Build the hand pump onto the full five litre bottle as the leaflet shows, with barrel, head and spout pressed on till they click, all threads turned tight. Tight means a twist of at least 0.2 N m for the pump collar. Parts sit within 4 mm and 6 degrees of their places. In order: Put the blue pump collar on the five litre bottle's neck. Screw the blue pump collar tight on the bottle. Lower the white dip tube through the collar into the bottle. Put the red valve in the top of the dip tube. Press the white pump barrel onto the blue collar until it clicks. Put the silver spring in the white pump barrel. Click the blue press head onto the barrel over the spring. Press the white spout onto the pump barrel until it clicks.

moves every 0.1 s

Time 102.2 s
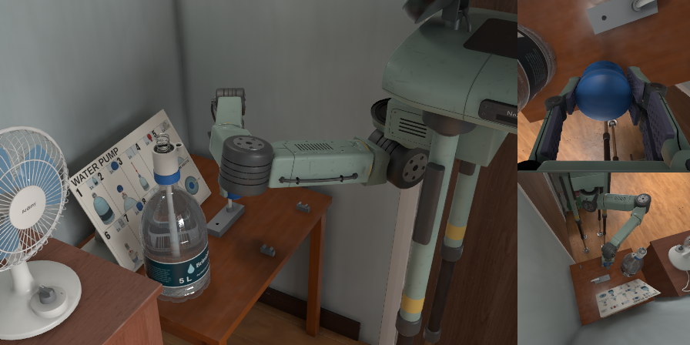C534 R482729578499600500574500568053e494658490

R493434493500504499500
R491435491499505499500
R489435489499507500500
R486437487500508500500
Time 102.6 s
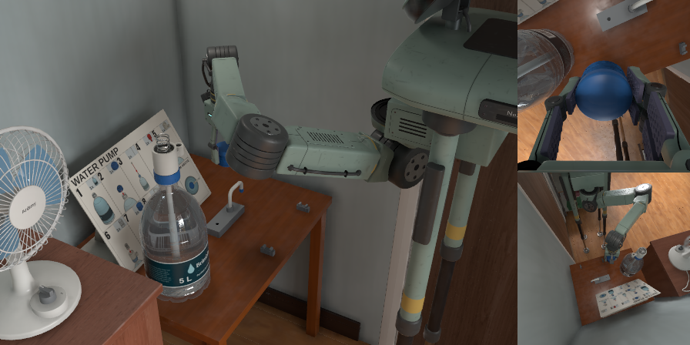C534 R479701574499600500579500561053e500646487

R482437484500510500500
R478440479500513500500
R475445475500515500500
R471448472499517499500
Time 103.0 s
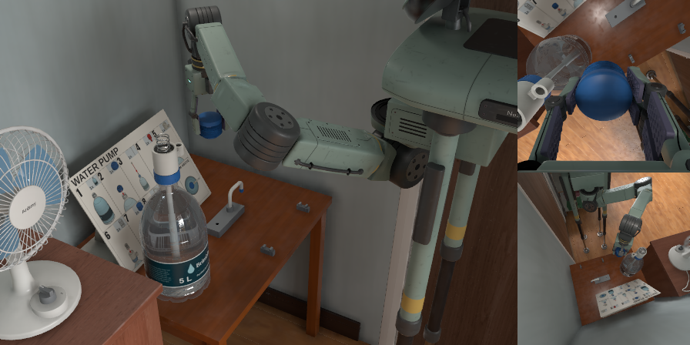C534 R469676565500600501590500544053e504640485

R468449469499518500500
R466457467500518500500
R463465463500518500500
R464484464499516500500
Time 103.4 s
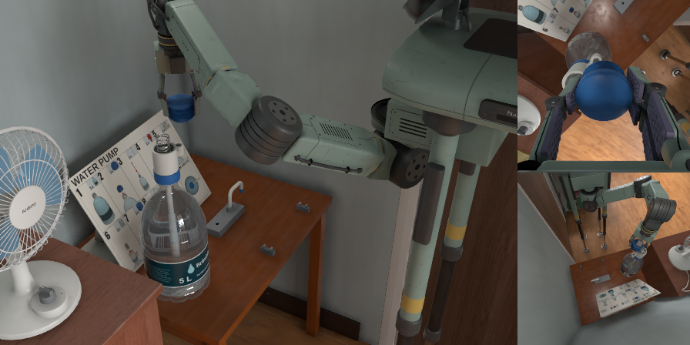C534 R455658550501600501598499519053e505637486

R467499467499513501500
R477510478499508501500
R488514489500504501500
R495511496
